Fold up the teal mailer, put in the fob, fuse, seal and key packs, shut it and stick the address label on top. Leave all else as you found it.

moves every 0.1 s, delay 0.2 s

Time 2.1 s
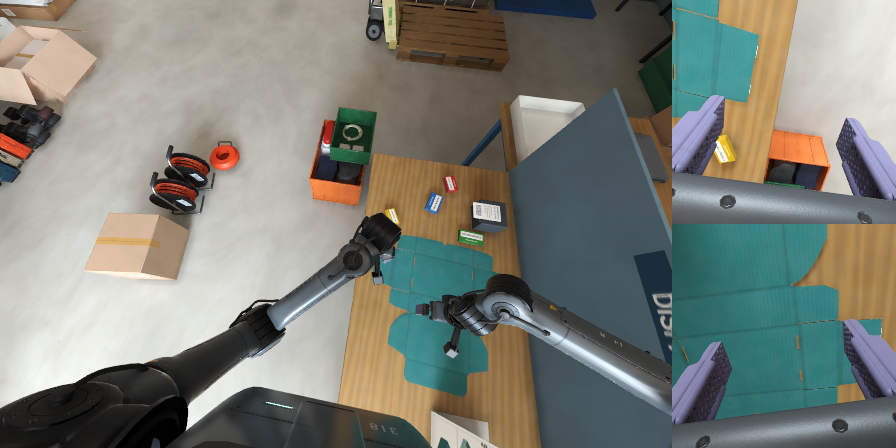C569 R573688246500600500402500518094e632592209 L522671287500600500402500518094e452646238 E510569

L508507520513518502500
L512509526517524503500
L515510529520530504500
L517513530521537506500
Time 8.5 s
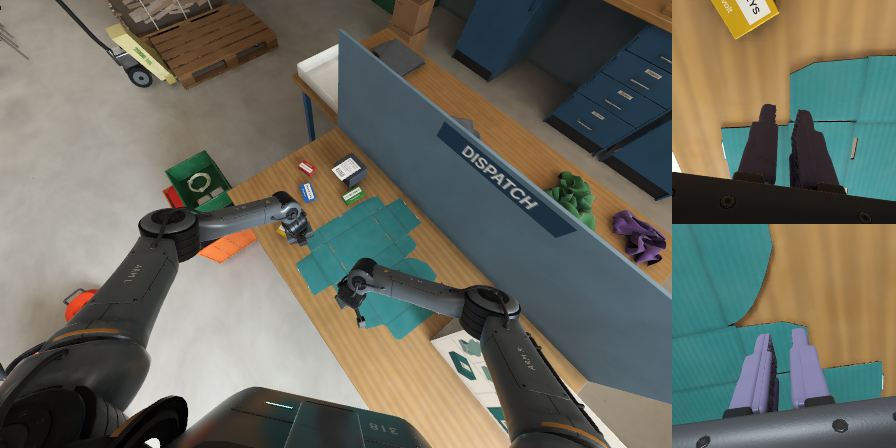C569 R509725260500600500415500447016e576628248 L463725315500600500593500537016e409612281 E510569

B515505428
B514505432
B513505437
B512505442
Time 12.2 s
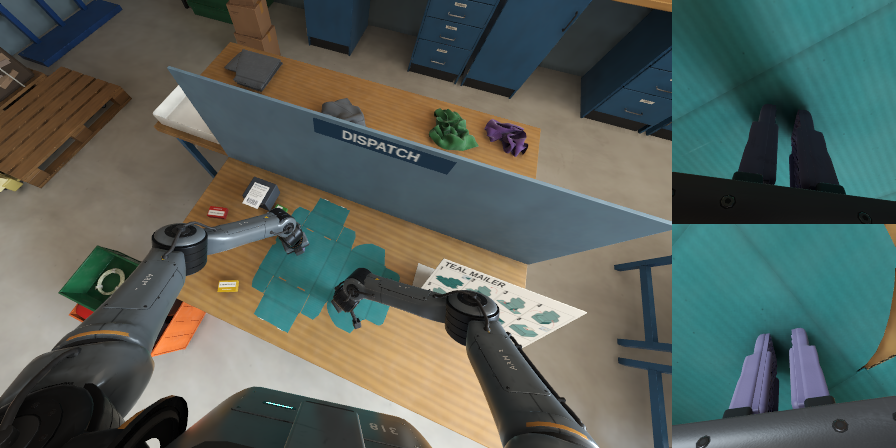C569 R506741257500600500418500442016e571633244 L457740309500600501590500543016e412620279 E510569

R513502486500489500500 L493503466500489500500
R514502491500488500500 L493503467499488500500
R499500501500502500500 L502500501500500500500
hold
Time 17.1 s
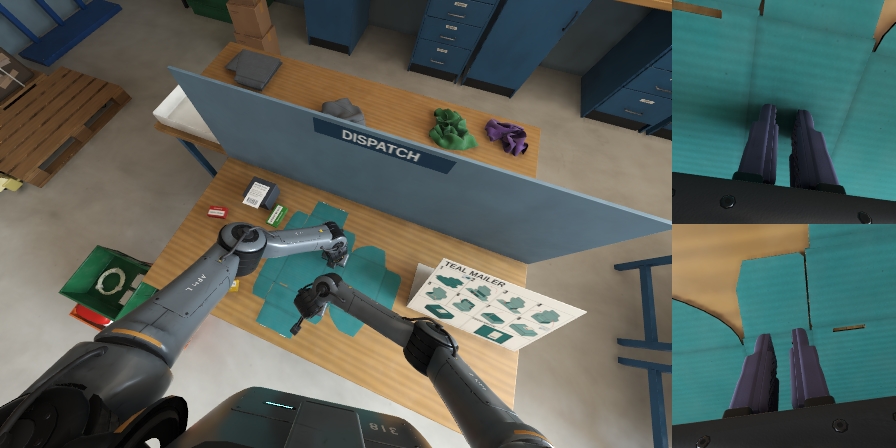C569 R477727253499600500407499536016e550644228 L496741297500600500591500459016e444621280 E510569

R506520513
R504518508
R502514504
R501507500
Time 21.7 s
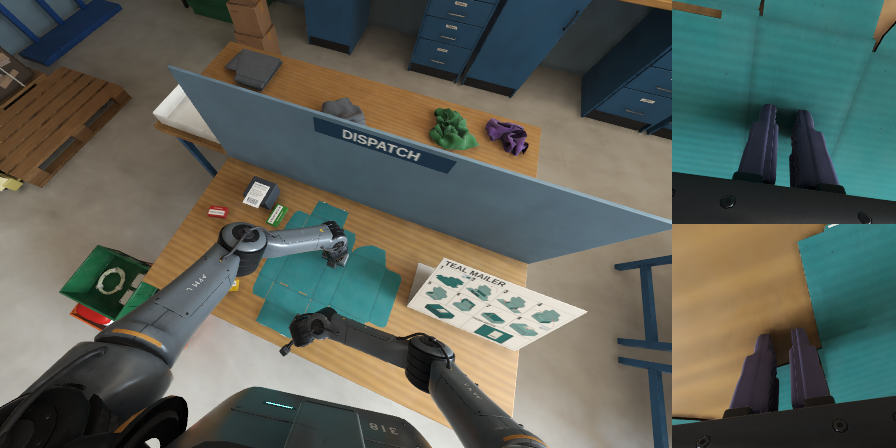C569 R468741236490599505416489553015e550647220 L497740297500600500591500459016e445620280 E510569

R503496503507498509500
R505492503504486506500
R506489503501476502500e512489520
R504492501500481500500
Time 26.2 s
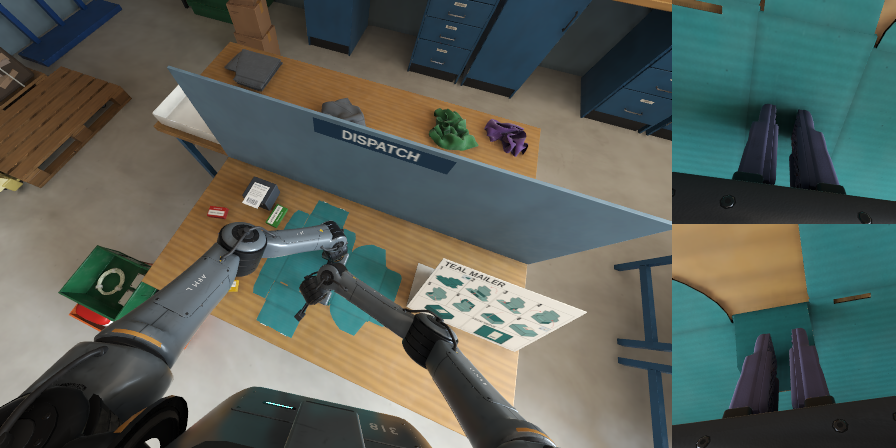C569 R481731263500600499409501541016e550642232 L497741298500600500591500459016e444621280 E510569

R502514503
R500507499 L498508496
R497489491
R493472482
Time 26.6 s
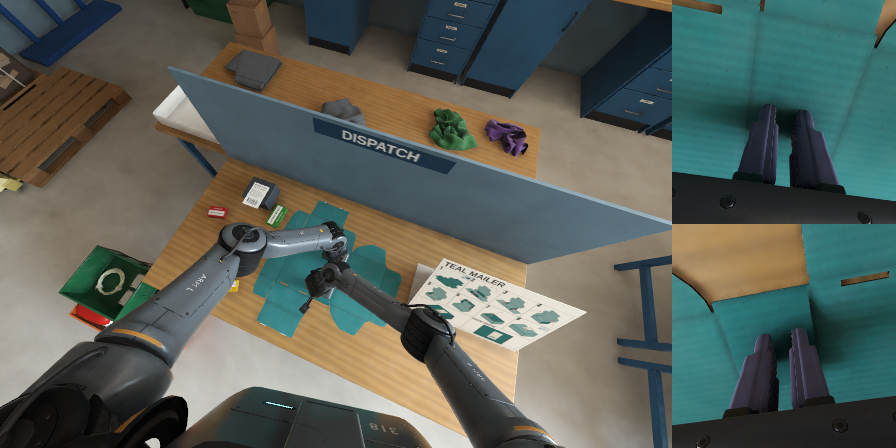C569 R483739268500600500409500541016e548641235 L497741298500600500591500459016e445621280 E510569

R488469471e503508486
R484478464500500500540e498508483
R485491461500500500540e496508482
R489502464499500500540e497508480
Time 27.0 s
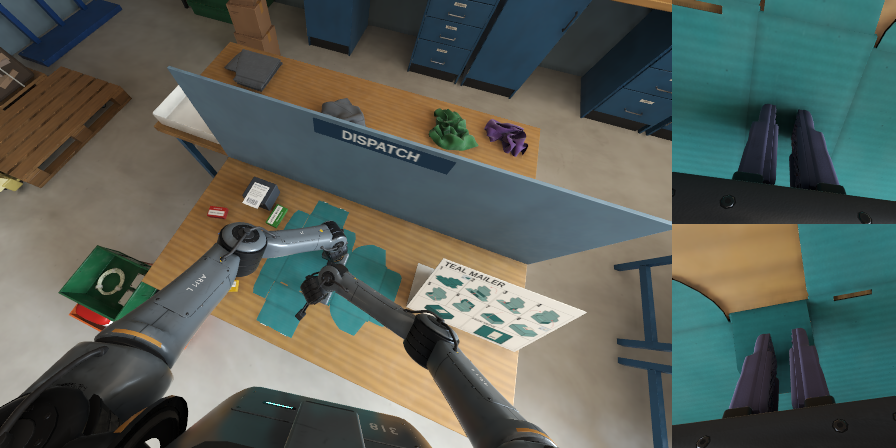C569 R480730261500600500409500541016e550643231 L497741298500600500591500459016e444621280 E510569

R495506477499500500540e500507484
R500505490500500500540e502504491
R502502498500500500540
R501501498500500500540
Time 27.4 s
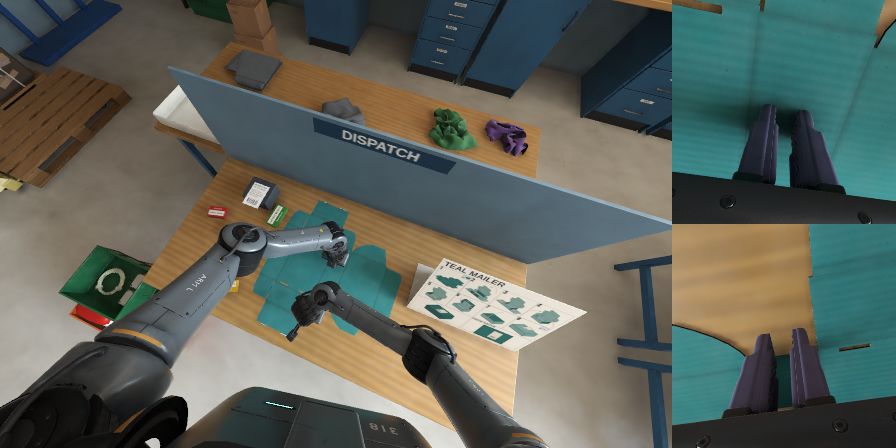C569 R475728248500600500409500541016e549646223 L497741298500600500591500459016e445621280 E510569

R500500499500500500540
R500500499500500500528
hold
hold
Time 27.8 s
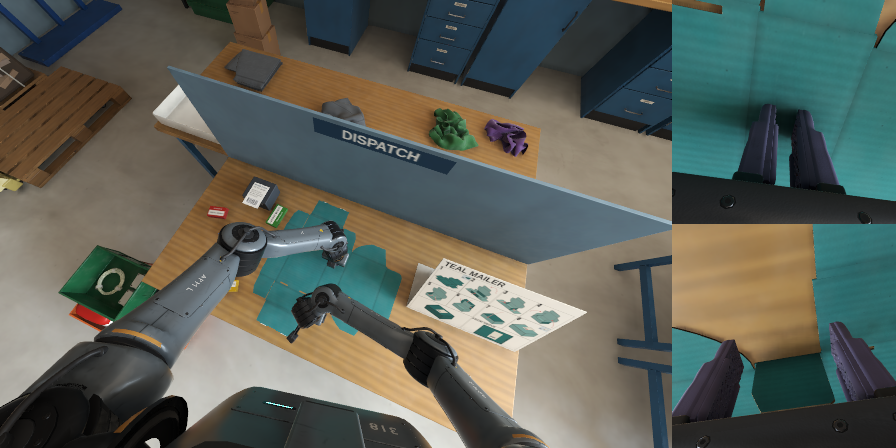C569 R476729247500600500409500541080e550647222 L497741298500600500591500459016e444621280 E510569

hold
hold
hold
R500501497
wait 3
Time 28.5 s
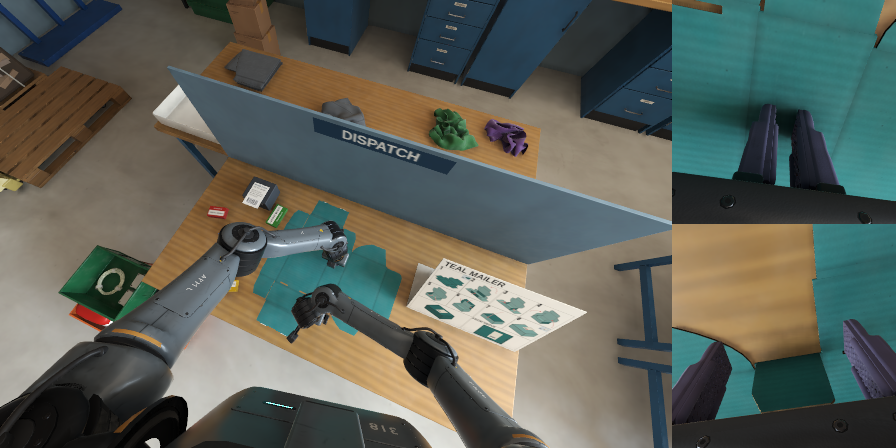C569 R476729247500600500409500541094e550647222 L497741298500600500591500459016e444621280 E510569

R504505507
R509511516
R511513520
R509512518500500500460 L498507496
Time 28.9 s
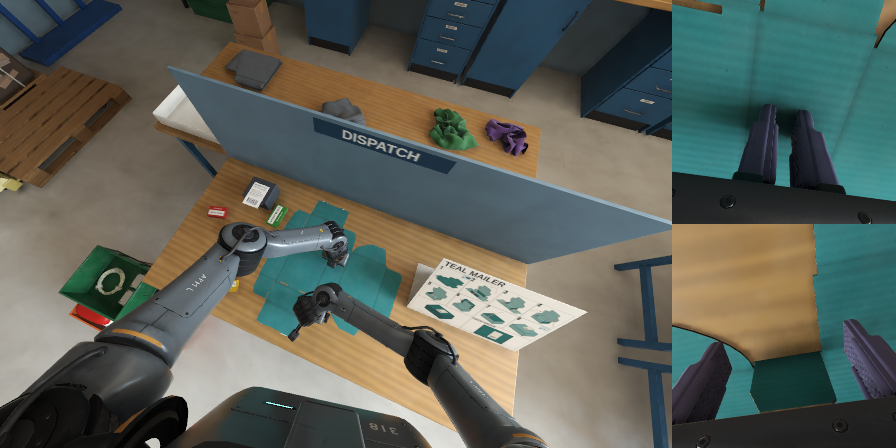C569 R477731249500600500409500541094e550646223 L497741298500600500591500459016e445621280 E510569

R505507510500500500460 L498501496
R501502502500500500460 L496493497500499500500
R499500499500500500460 L488481502500494500500
R499499501500500500460 L479472510500488500500
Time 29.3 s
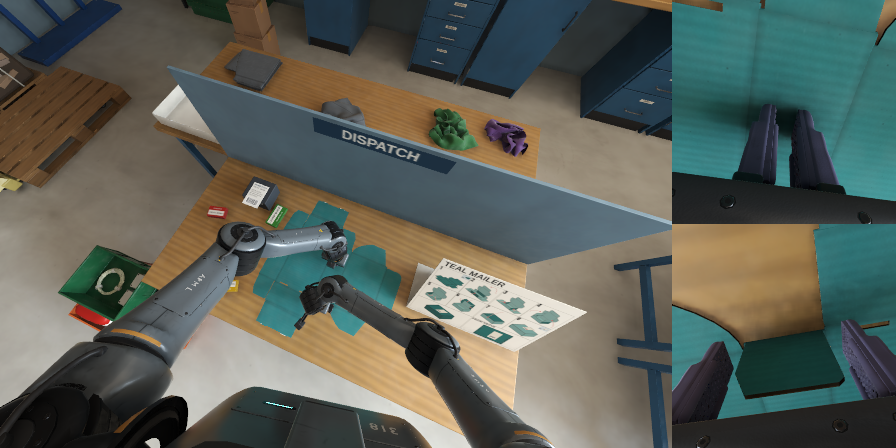C569 R480734256500600500409500541091e551645227 L496740297500600500591500459016e444620280 E510569

R499498501500500500490 L471475513500482500500
R500497499500500501490 L467484511500478500500
R500497496500499501490 L463493510500476500500
R501499494500498500500 L461498511499475500500
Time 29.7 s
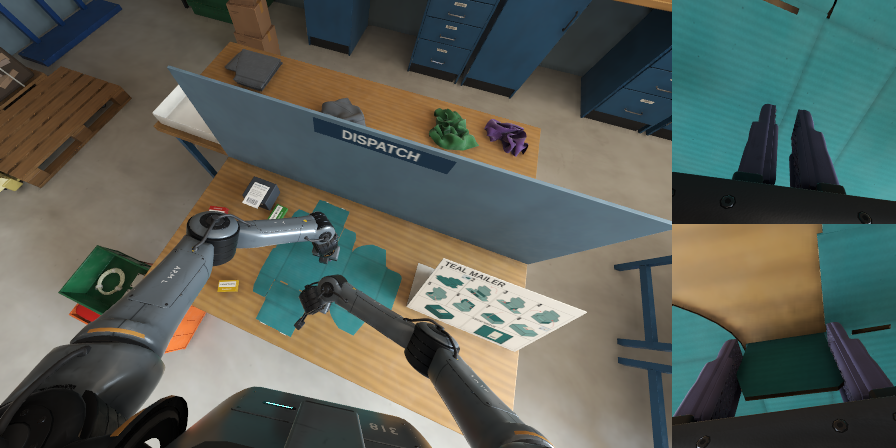C569 R480734255500600500409501541069e551645227 L486730301500600501598500479016e431616285 E510569

R502500489500497500500 L460500511499475500500
R503500485500496500500 L462500510500475500500
R505501482500494501500e510501497 L462500510500475500500
R506500481500491501500e512500498 L461500511500475500500
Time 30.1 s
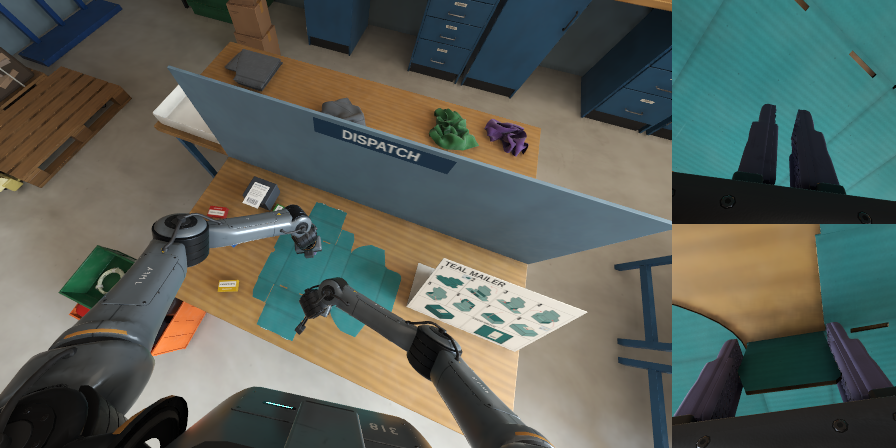C569 R481733252500600500407501538069e552645225 L469729305500600500599500517016e415615283 E510569

R510500482500489501500e514500498 L461500512500474500500
R512501483500488500500 L462500511500474500500
R513501488500488500500 L461500511500475500500e477495492
R512500492500489501500 L461500511500476500500e479494493
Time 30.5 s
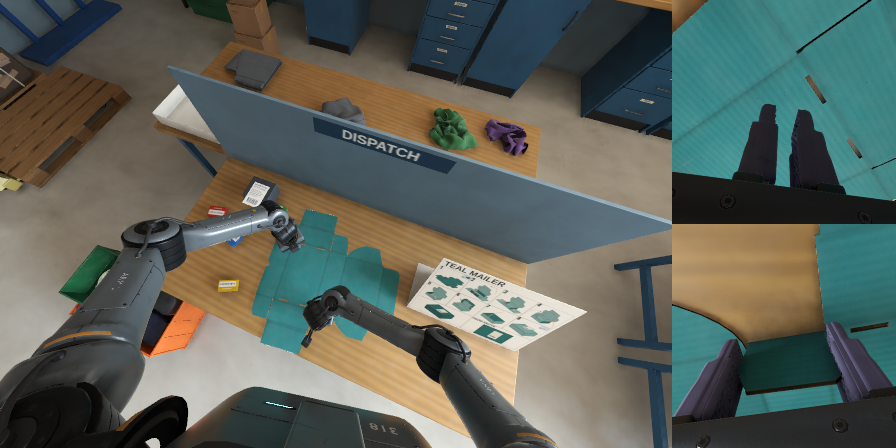C569 R484733244500600500403500524069e557646224 L452728311500600500584500554016e403614280 E510569

R511500495500492501500 L465499511500477500500
R508501497500494500500 L471500508500480500500
R504501498 L482500505500489500500
L494500501500497500500
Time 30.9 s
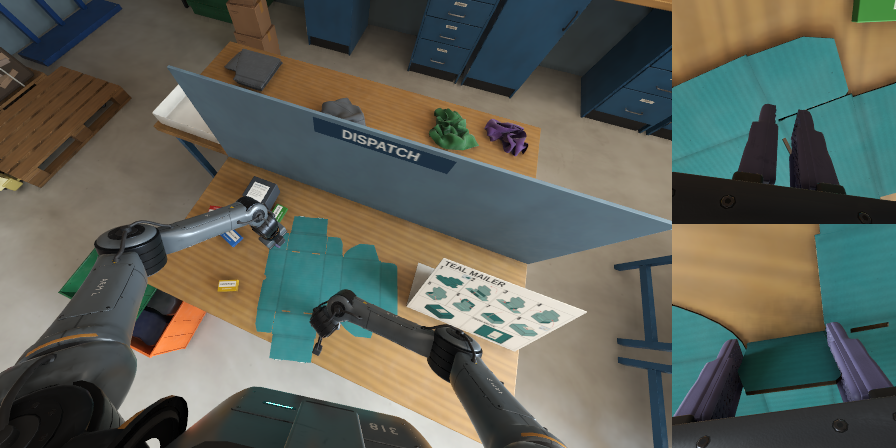C569 R489733240500600500400500510069e563645224 L436728315500600500560500580016e394613276 E510569

hold
hold
R504500499500497501500 L500501500
R509500498500495501500
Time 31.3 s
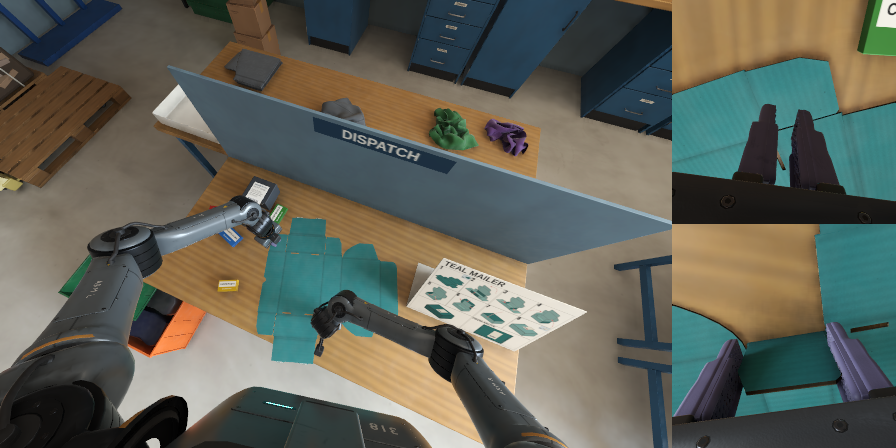C569 R490733240500600500400500508069e564645224 L434728316500600500555500584016e391612275 E510569

R513500498500492500500
R515501499500489500500
R517500500500488501500
R520500501500487500500
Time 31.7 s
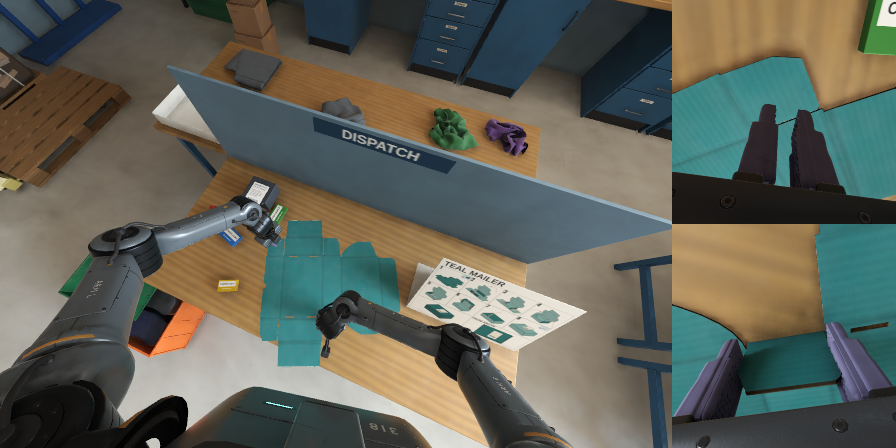C569 R494733239500600500400500498069e567644225 L434728316500600500555500584016e392612275 E510569

R522501504500485500500e518489512
R522500508499484501500
R525500512499485500500
R524501514500484500500
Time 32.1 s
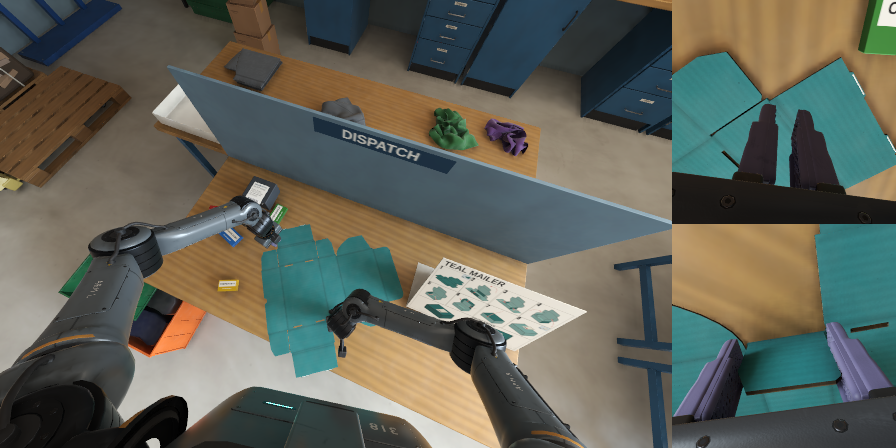C569 R503733240500600500403500476069e575641229 L434728316500600500555500584016e392612275 E510569

R520501518500483500500
R518501522500484500500
R514501526500484500500
R509501527500485501500e501487519
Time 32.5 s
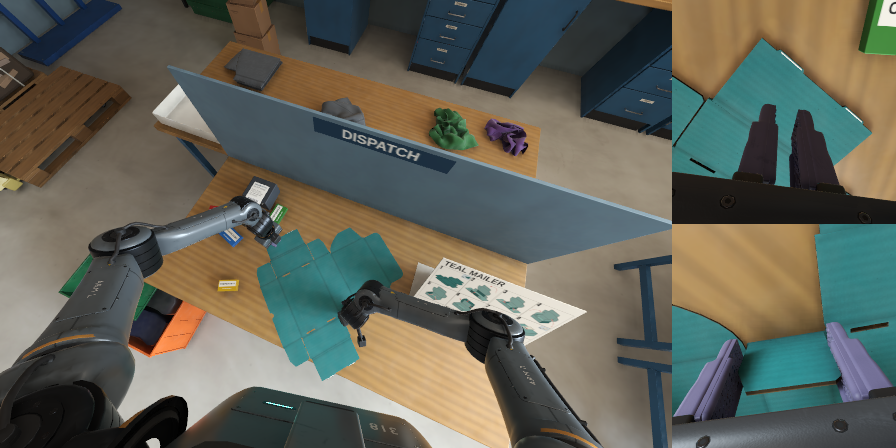C569 R512733247500600500412500452069e582635234 L434728316500600500555500584016e392612275 E510569

R506501529500485501500
R504501530500484500500
R503501530500483500500
R503501529500483501500
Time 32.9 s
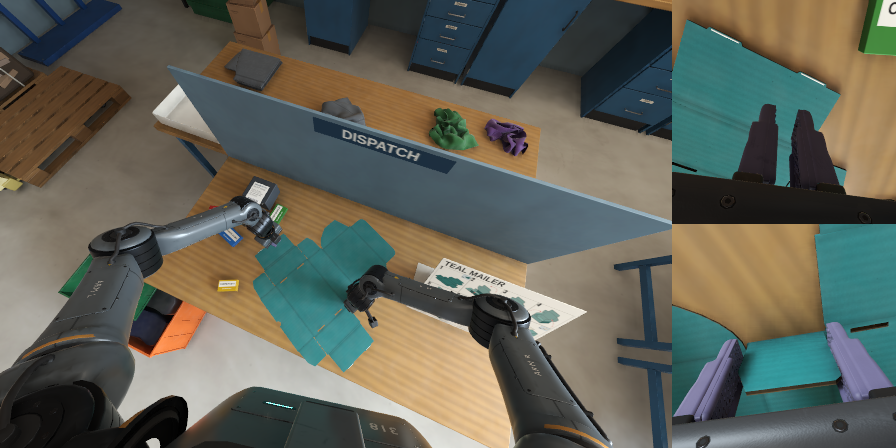C569 R516733259500600500426500432069e582630242 L434728316500600500555500584016e392612275 E510569

R502501528500483501500
R501501526500484500500
R500501522500487500500
R499502516500490501500
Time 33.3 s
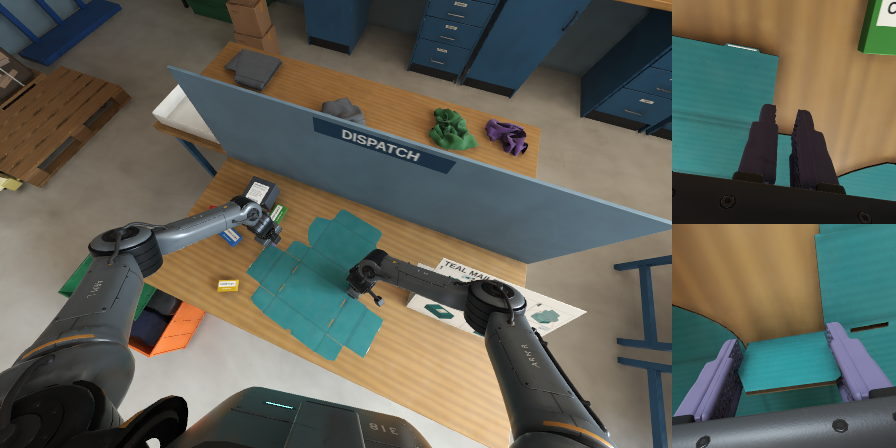C569 R518733271500600499447500415069e579625249 L434728316500600500555500584016e392612275 E510569

R499504508
R499506502500499500525
hold
hold
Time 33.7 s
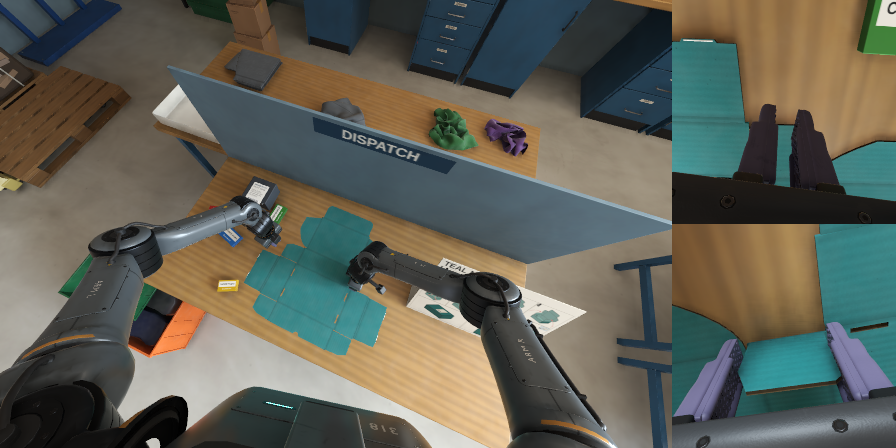C569 R518733277500600500457500409069e576623252 L434728316500600500555500584016e392612275 E510569

hold
hold
hold
R497499500
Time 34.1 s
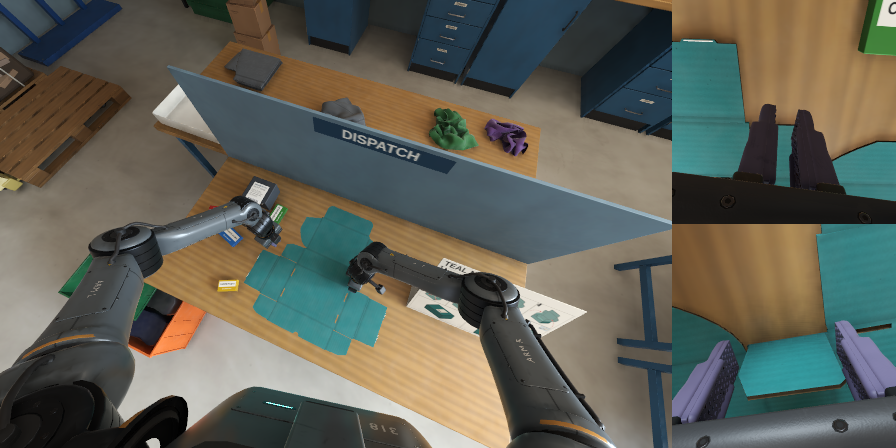C569 R518734277501600500457500410089e575623252 L434728316500600500555500584016e392612275 E510569

R483498506
R467497512500500500460e468500509
R458499514500500500460e458500510
R461503513500500500460e457501506
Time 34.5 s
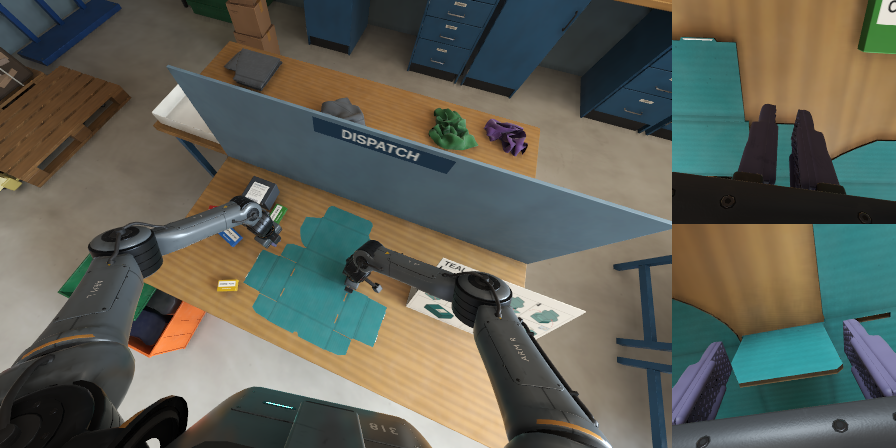C569 R513734279500600500457500410094e572624253 L434728316500600500555500583016e392612275 E510569

R475508507
R489511503500500500460
R499508502501500500460
R500503501501500500461
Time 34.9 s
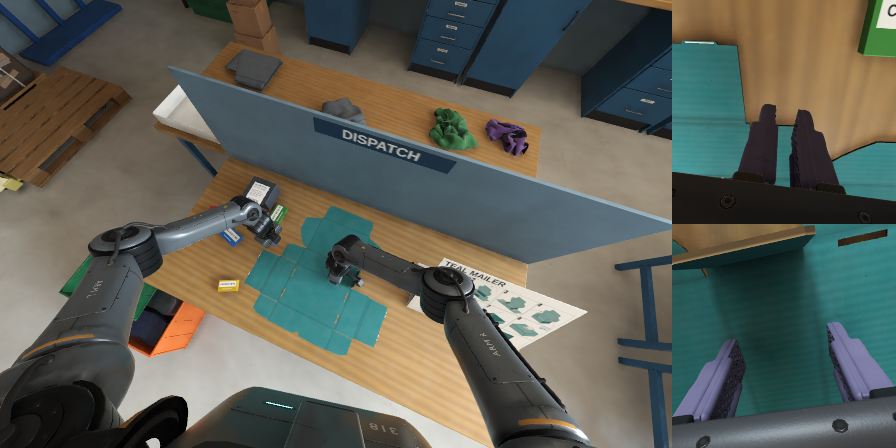C569 R500735283500600499457499410069e555624256 L433728316500600500555500584016e392612275 E510569

R500500500
hold
hold
hold
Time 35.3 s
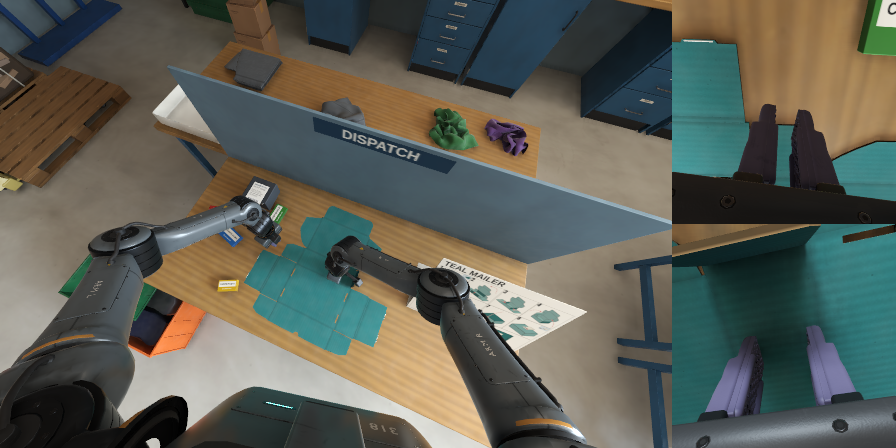C569 R499737284500600500457500410031e553625255 L434728316500600500555500584016e392612275 E510569

hold
hold
hold
R500500501
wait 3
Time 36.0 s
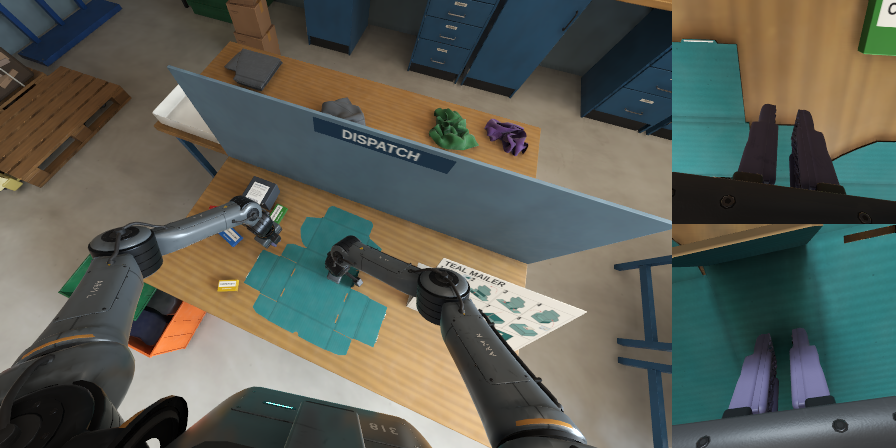C569 R499737284500600500457500410016e553625255 L434728316500600500555500584016e392612275 E510569

R499503499 L501514497500499500500
R498506499500499500500 L503527494
R499507498 L505528493
R499507499 L505520496
R500506501 L503513499
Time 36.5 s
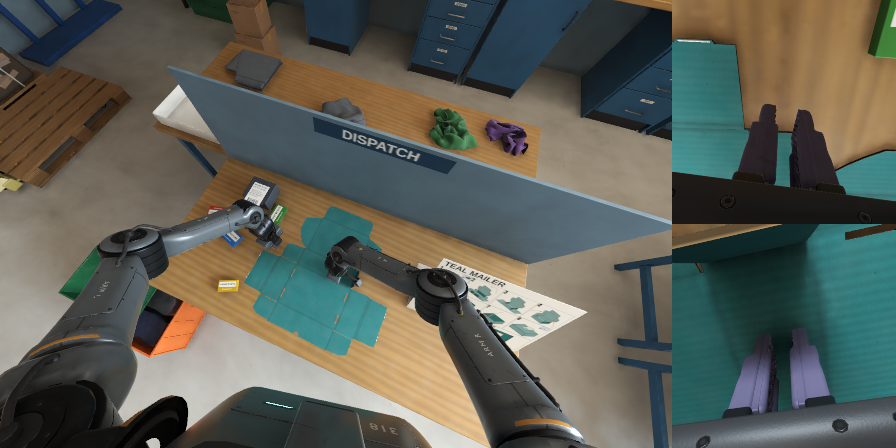C569 R499739284500600500458500409016e552626255 L434734315500600500554500584016e395615275 E510569

R500505501 L503509498
R500507501 L506505497
R500508501 L509501496501500499500
L508499497507500495500
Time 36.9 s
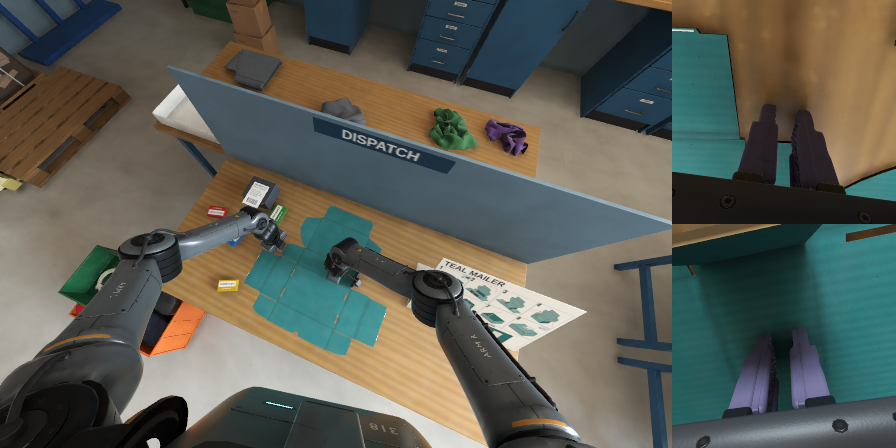C569 R498741284500600500458500409016e550626254 L436741313500600500554500584016e399619274 E510569

L508497496513500491500
L508496496516501489500
L509496496515501488500
L508497495509501492500
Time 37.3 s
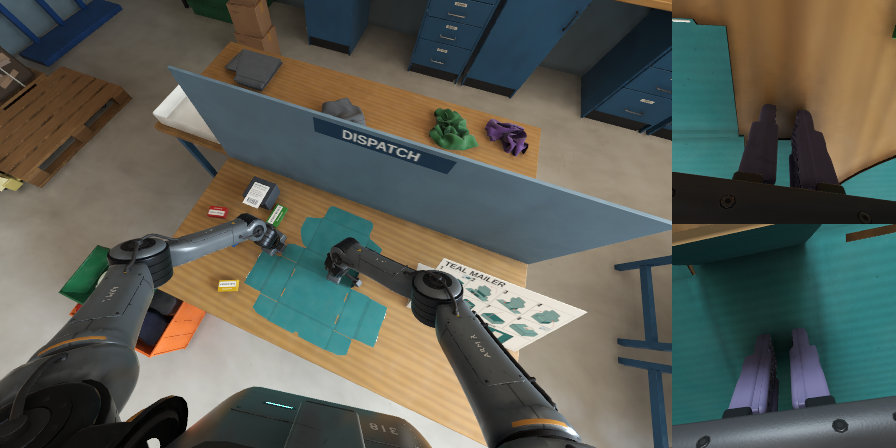C569 R499741284500600499458500409016e550626254 L437741313505599511553488584016e392619270 E510569

L508498495
hold
hold
L508497494499494497500
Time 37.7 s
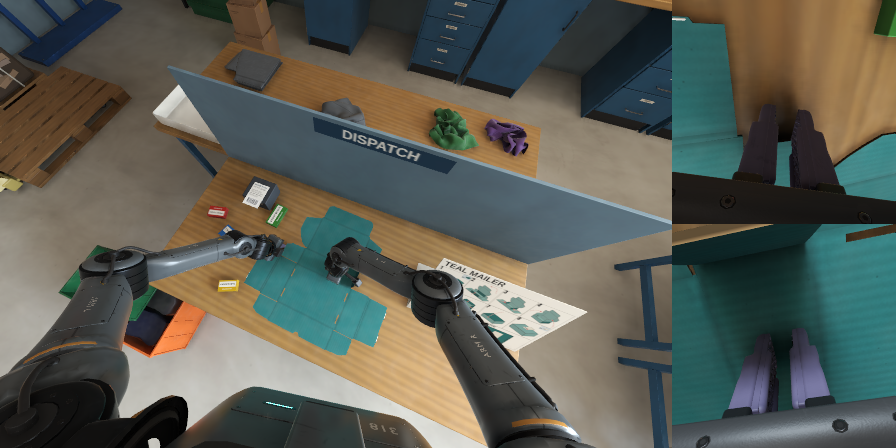C569 R499741284500600499458500409016e550626254 L437739313514596526551471581016e384618264 E510569

L509494493499487497500
L508493494499485498500
L507491495498486499500
L509485494493491500500e502495507
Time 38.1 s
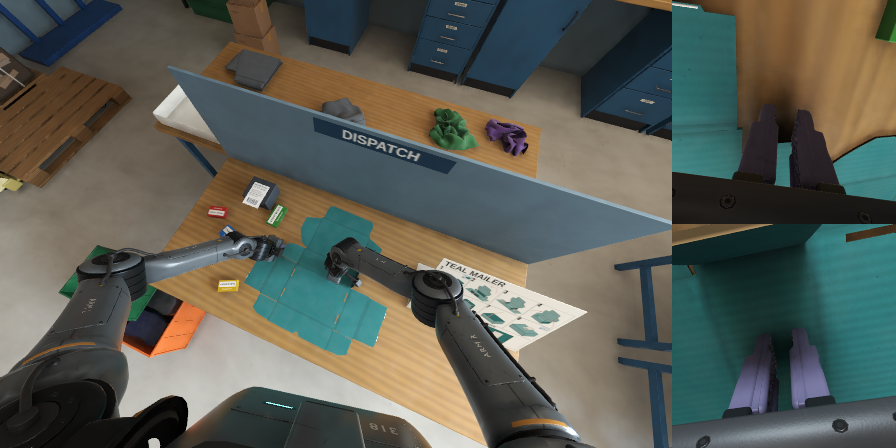C569 R499741284501600499458500409016e550626254 L438738312512595528542470586016e383618263 E510569

L512478494488497502500
L518477492486500503500
L524481490485501504500
L532489486487504504500
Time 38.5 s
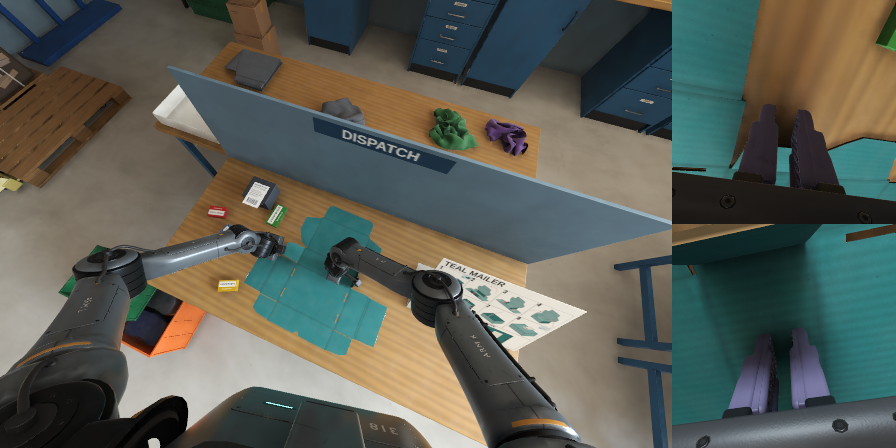C569 R498741284500600500458500409016e550626254 L440731311506598520530479593016e384617265 E510569

L539497483490507503500
L539505482494508502500
L535510485498507501500
L526516487
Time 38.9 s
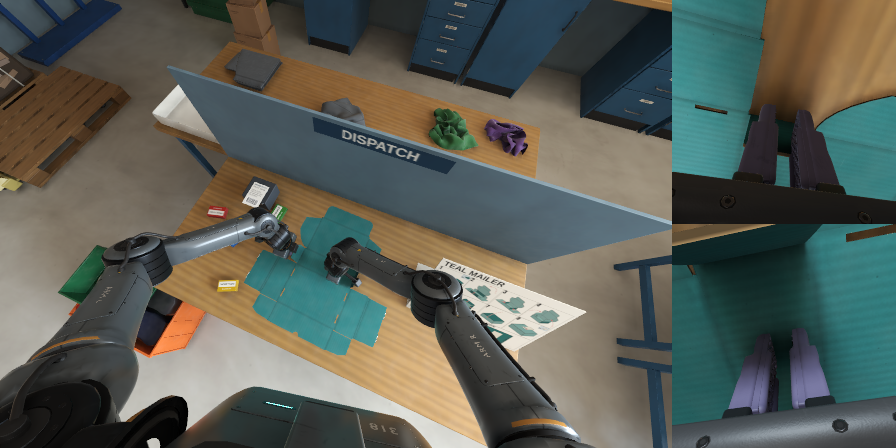C569 R498741284500600500458500409016e550626254 L453727305501600502536498593016e396619272 E510569

L520519490
L513520494
L507518496
L503514498
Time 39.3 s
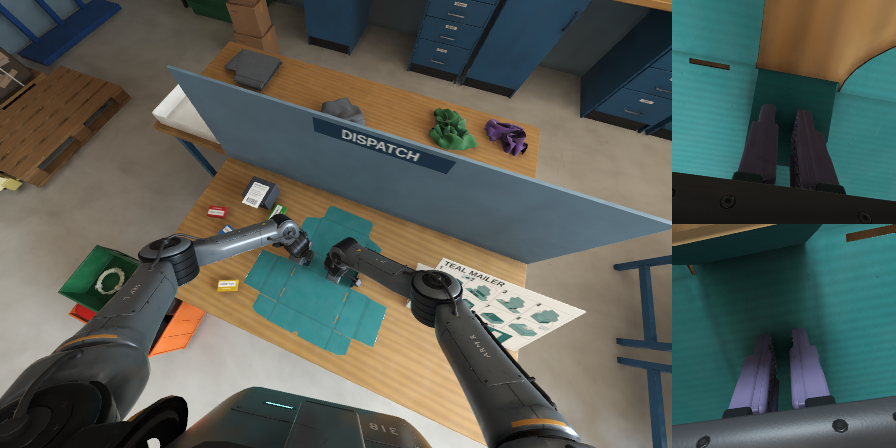C569 R498741284500600500458500409016e550626254 L466733299500600500542500591016e407624273 E510569

L500507500
L492488504
R500507500 L483471508
R500502500 L471468514
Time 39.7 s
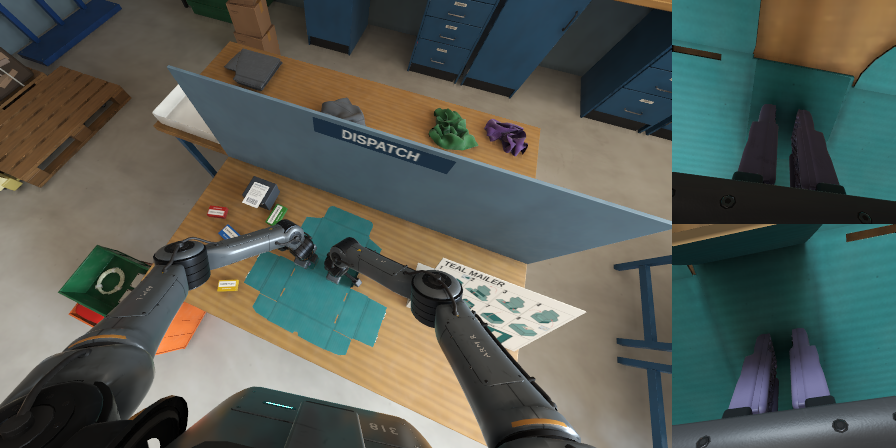C569 R498741284500600500458500409016e550626254 L468739298500600500542500591016e411627272 E510569

R499495496500501500500 L464477516e471480504
R496487476 L462489516
R495483454 L462498513
R502487440e532507489 L458505494
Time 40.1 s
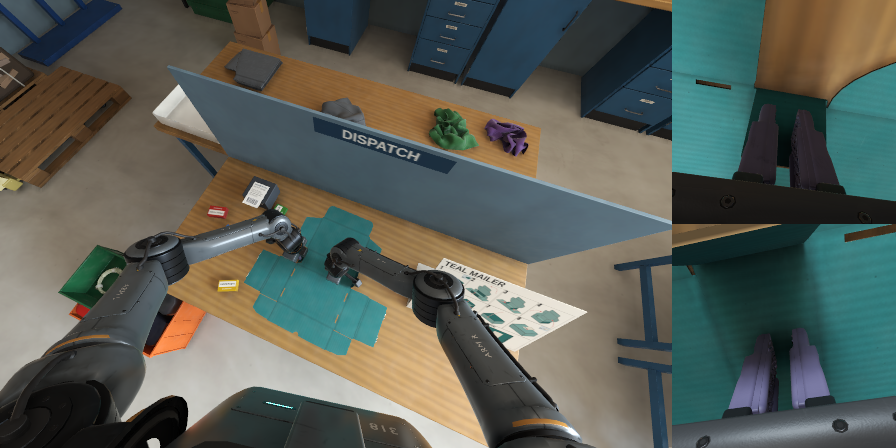C569 R498740283500600500458500409016e551626254 L457727303500600501542499591016e400620274 E510569

R509491437e532508487 L452509475
R514495437500499500500e531509483 L449510464500501500500
R517499439500498500500e529509481 L454510459500503500500
R520503440499496500500e527507481 L461511453500504500500
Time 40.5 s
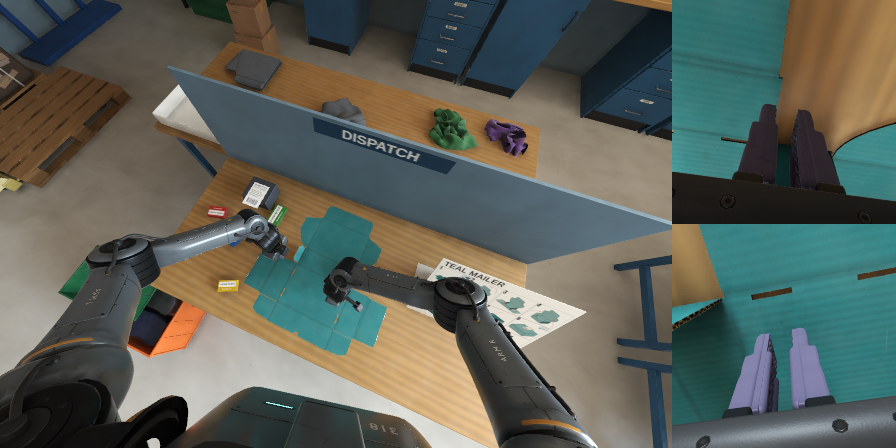C569 R499734260500600500458500409016e565629250 L439728301500600500542500591016e386616269 E510569

R523506442499494500500e525506482 L467513449500505500500
R522508444500494500500e522504483 L470512450500506500500
R521508449500494500500e518503485 L473511453500506500500
R517506457500495500500e514501489 L477509461500505500500
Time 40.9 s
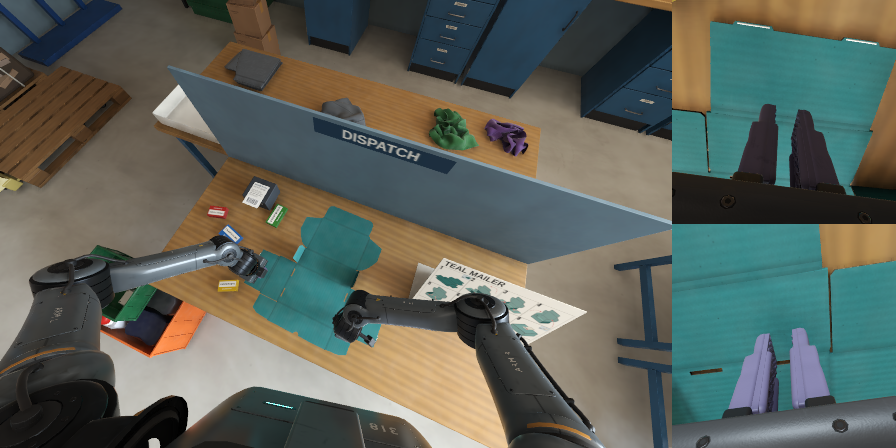C569 R507734234500600500463500407016e577632242 L421733281500600500547500588016e371611257 E510569

R514505466500496500500 L482508469500504500500
R509503481 L489504483
hold
hold
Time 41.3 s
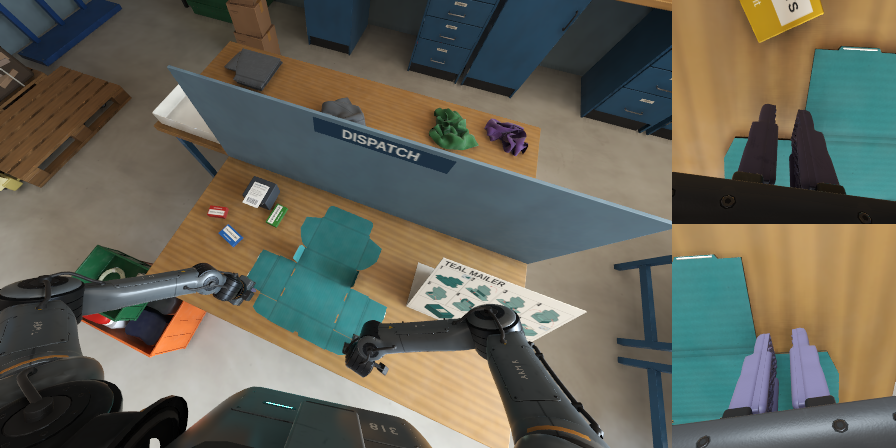C569 R514737216500600500470500405016e583633236 L411737265500600500553500585016e365608249 E510569

hold
hold
R500495500e500495501 L500495500e500495501
R500487500e500486501 L500487500e500487501
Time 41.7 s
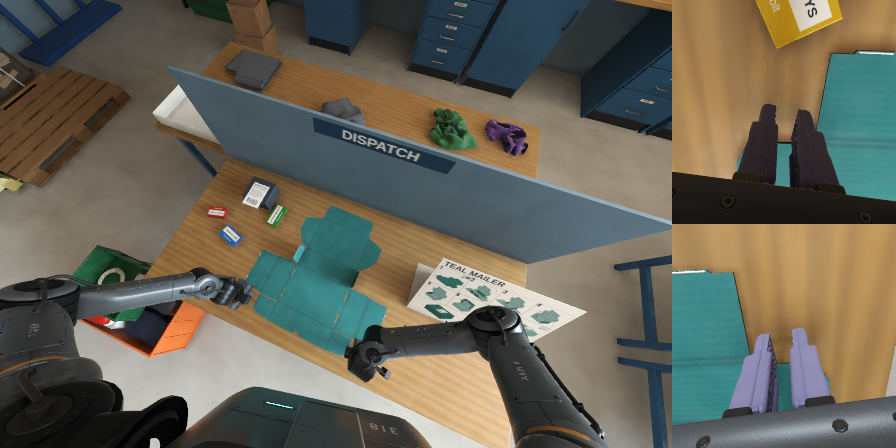C569 R515737213500600500471500404016e583633236 L409737263500600500554500584016e364607248 E510569

R500480500e500480500 L500480500e500480500
R500477500e501478500 L500478500e500478500
R500479500e500479500 L500479500e500479500
R500484501e499481500 L500483500e501482500
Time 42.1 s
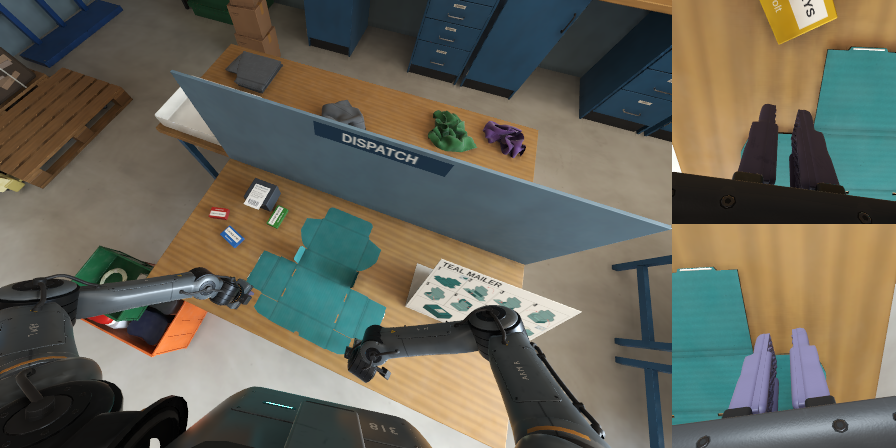C569 R515737213500600500471500404016e584633236 L409737262500600500554500584016e364607248 E510569

R500492500e499489500 L501492500
hold
L500500499
hold
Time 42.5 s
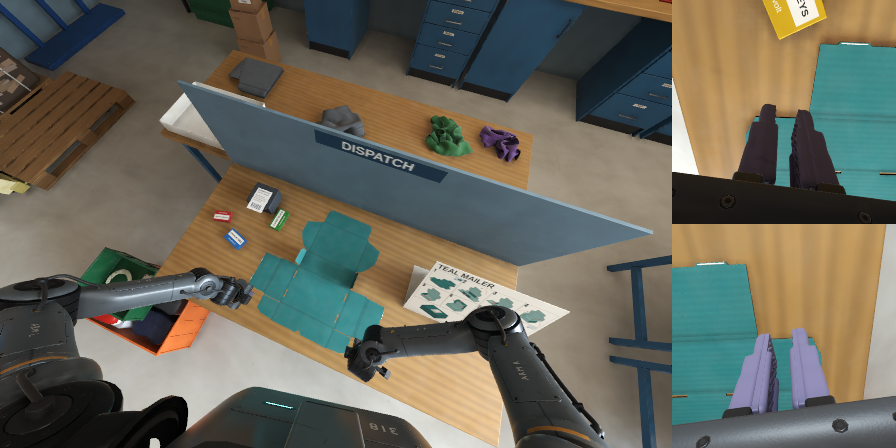C569 R515738213500600500471500404016e583633236 L409738263500600500554500584016e364608249 E510569

hold
R500509500 L500510501
R500519500 L500519502
R499524500 L501524500
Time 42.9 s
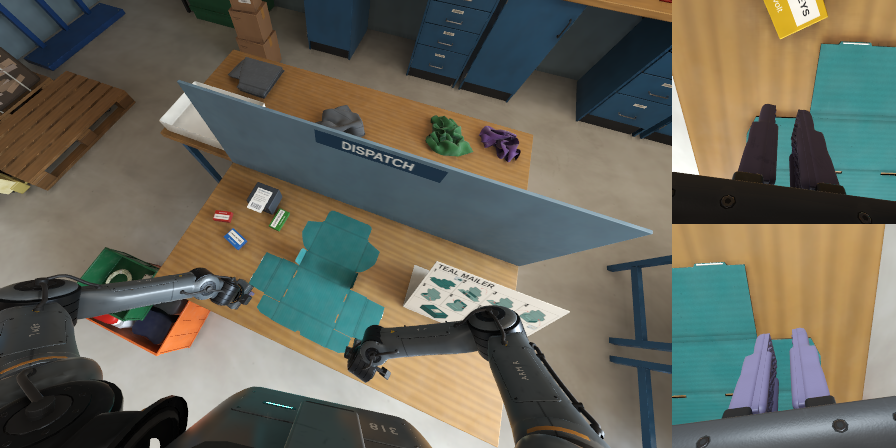C569 R515737213500600500471500404016e583633236 L409737262500600500554500584016e364607249 E510569

R497525501 L503525499
R496523502 L504523498
R496518502 L505519498
R496513501 L504513498
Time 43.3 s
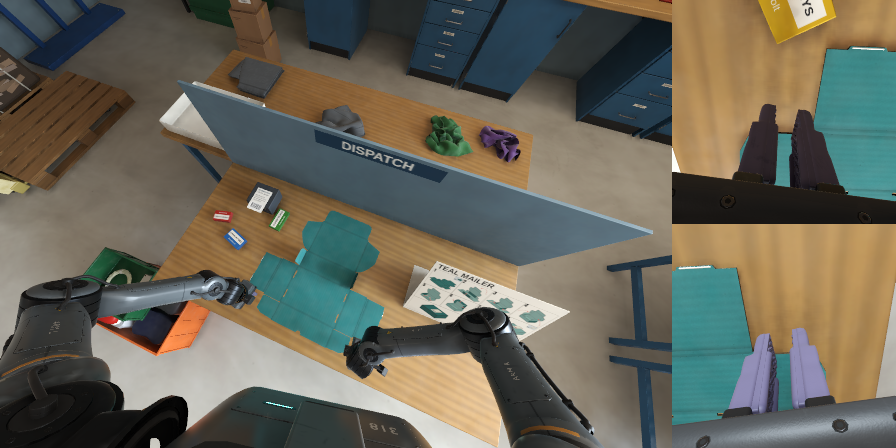C569 R515747213500600500471500404016e579636235 L410747263500600500554500584016e369614249 E510569

R496509502e492502502 L503509498
R493504504 L506504497
R491500505501500500500 L509500496501501499500
R493498503508500498500 L508499496507501495500
